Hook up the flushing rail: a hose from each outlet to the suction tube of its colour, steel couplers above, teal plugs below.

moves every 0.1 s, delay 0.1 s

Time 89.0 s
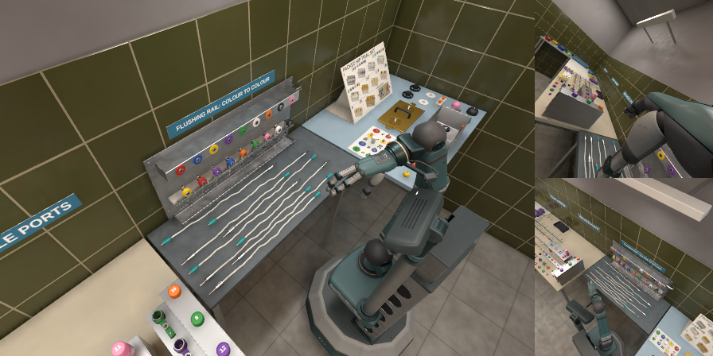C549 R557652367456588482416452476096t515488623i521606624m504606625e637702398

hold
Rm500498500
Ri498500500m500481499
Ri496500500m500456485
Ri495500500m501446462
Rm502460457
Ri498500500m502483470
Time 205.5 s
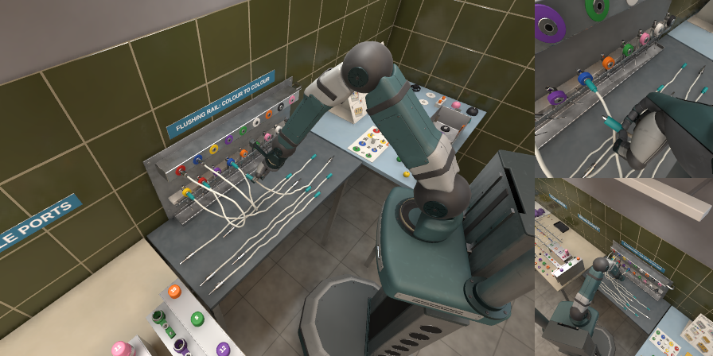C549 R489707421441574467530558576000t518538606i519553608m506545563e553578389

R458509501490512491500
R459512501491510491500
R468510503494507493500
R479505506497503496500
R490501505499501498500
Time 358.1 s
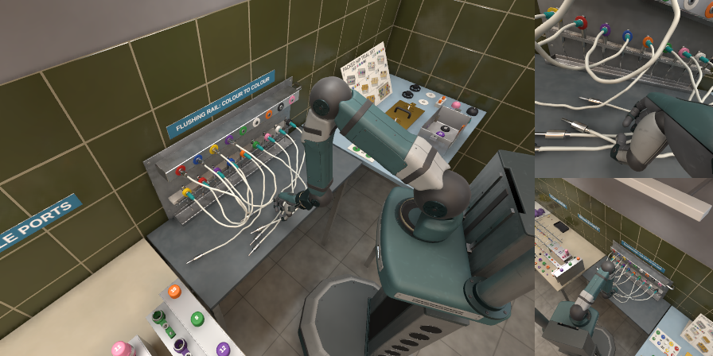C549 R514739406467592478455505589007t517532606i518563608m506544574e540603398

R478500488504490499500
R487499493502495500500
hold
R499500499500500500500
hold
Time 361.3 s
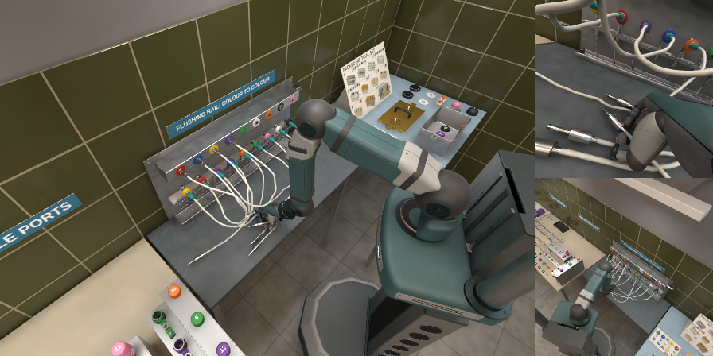C549 R500750402472594478441501581006t518532605i518563608m506544574e533613393

R500501500t500503501i501495500
R499501501500500500500t500499501i500499500
Rt501509496i502491495m500500498
Rt502520489i504482488m500500497
Rt503526483i505477483m500500497
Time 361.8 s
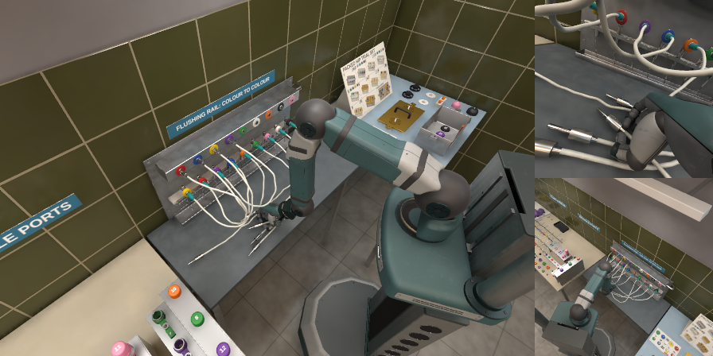C549 R500750402472593478441501581001t518534606i519557607m506544574e533613393

R500502500m500500497
Ri505480486m500500497
Rt502523486m500500497
Rm500500497
Rt503523485i505479485m500500497
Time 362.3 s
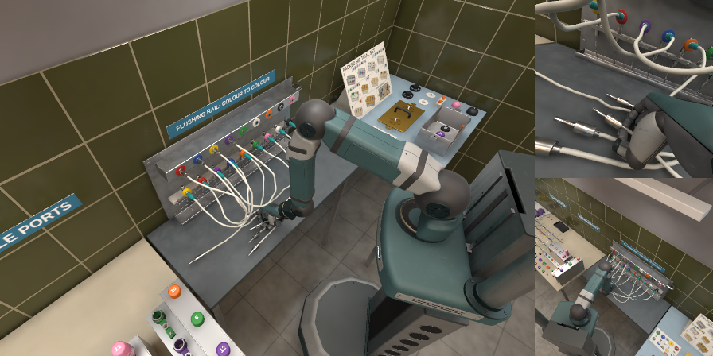C549 R500750402472593478441501581000t519539604i519554606m506545570e533614393

R499500501t503523484m500500497
R499497501i505478484m500500497
R499492500m500500497
R499485500m500500497
R499480500t503524484
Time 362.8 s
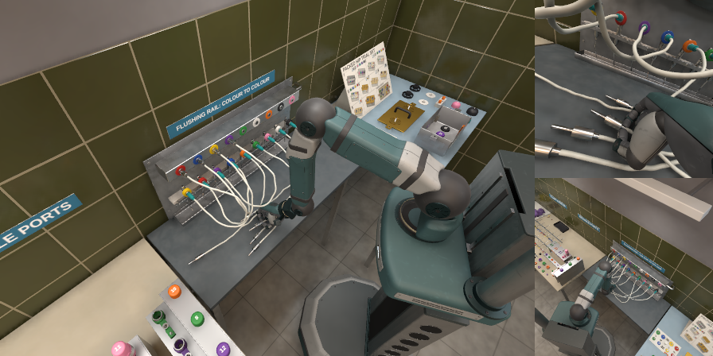C549 R500748402472593479441501581000t519539604i519554606m507545565e533612393

R499479500
R500483499t503524483m500500499
R500490499
hold
hold
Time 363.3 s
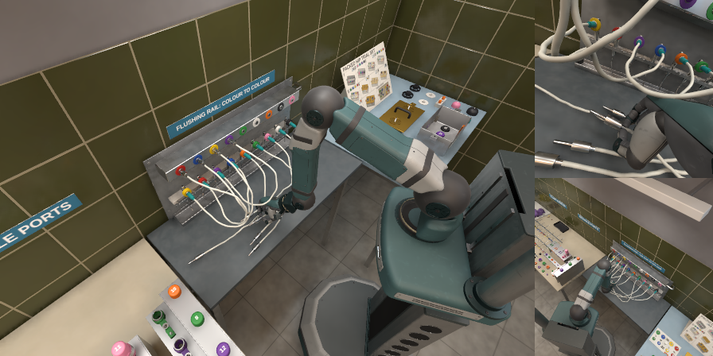C549 R500740402471593479441501581000t519539605i519554606m507545563e536604392

hold
hold
hold
R500500501
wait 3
R500506500
R500512500
R500516500
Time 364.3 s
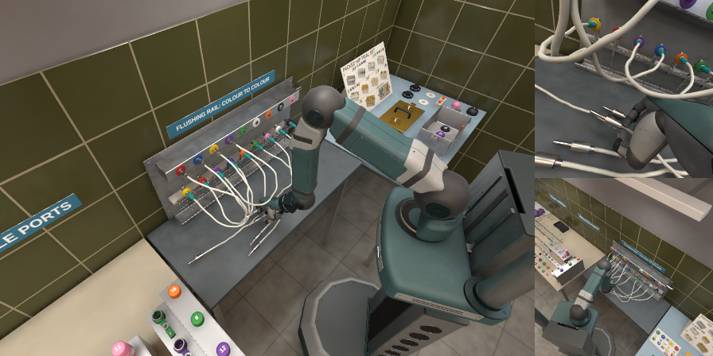C549 R500741402471593479441501581000t519539605i519554606m507545563e535604392

R499516500
R500516500
R501513500
R501508501
hold
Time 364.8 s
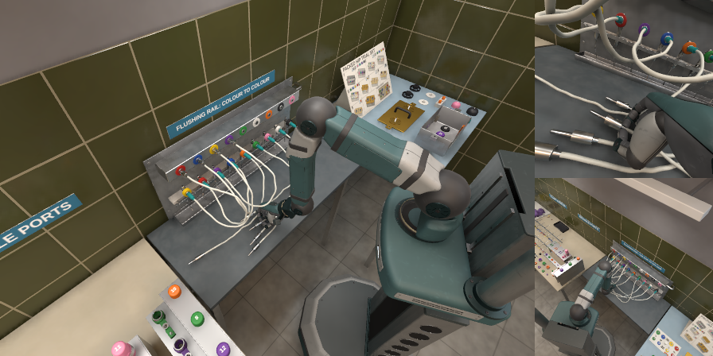C549 R499749402472593479441501581000t519539605i519554606m507545563e533612393

R500500500
hold
hold
hold
hold
Rt502517489i504484489m500499503
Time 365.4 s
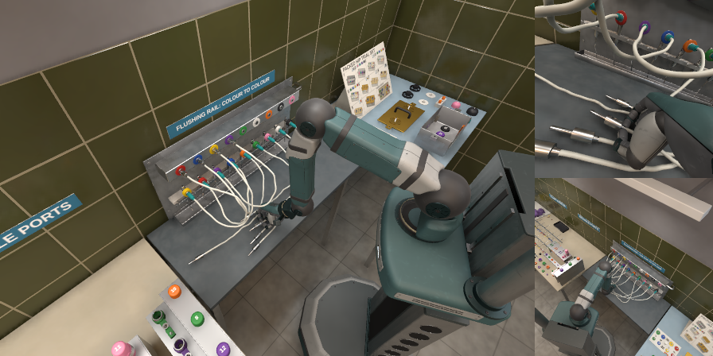C549 R500749403472593479441501581000t519539605i519554606m507545563e533613393

Rt500504497i501497497m500499506
Rt499494502i499507501m500498507
Rt499492502i499509501m500500504
Rt499492502i498508502m500500502
Rt499494501i499504501m500500505
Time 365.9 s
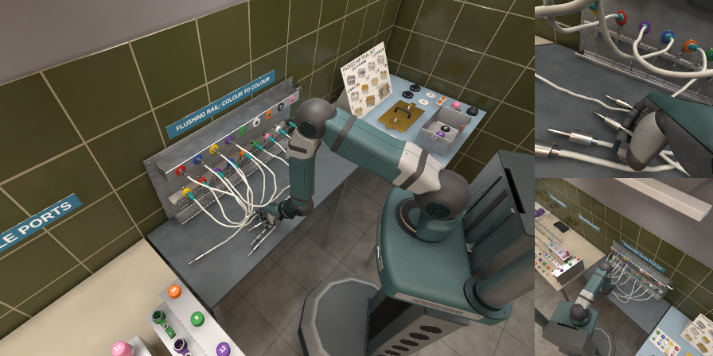C549 R500749403472593479441501581002t518535606i518560607m507543569e533613393

Ri500500501
Rt500497501i500499500
Rt500498501
Rt500499501
hold
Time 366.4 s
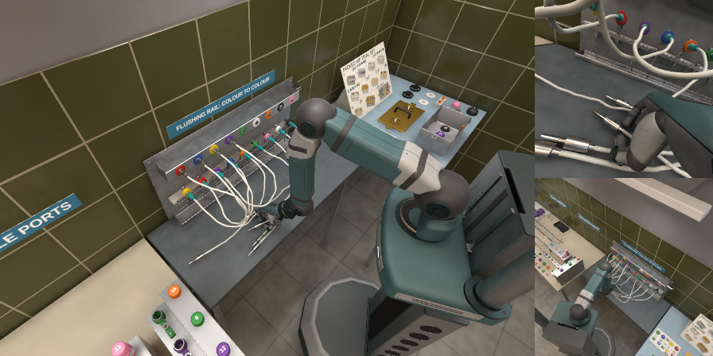C549 R500749402472593479441501581009t518529607i518563608m507543574e533613393

hold
Rt500500501
R500500499t500501500
R499499498500499500500
R498499497
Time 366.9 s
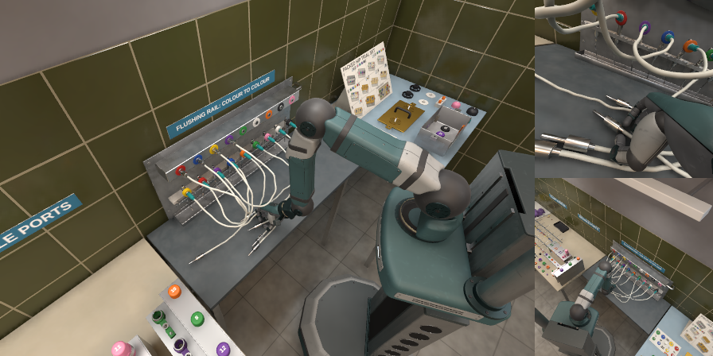C549 R500749402472593478441501581008t518530607i518563608m507543574e533613393

hold
hold
hold
hold
hold
